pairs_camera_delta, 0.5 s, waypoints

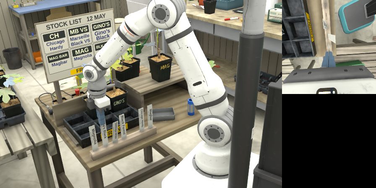R -158 110 1261, 6 88 47, 55 37 -75, 0. Base. Camera 822, -7 -89 -45

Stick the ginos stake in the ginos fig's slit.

position x=-15 y=-106 z=+18 rotation rx=+0.0 ry=+0.0 rz=+0.1 | base forward=+0 left=+0 turn_left=+0.0
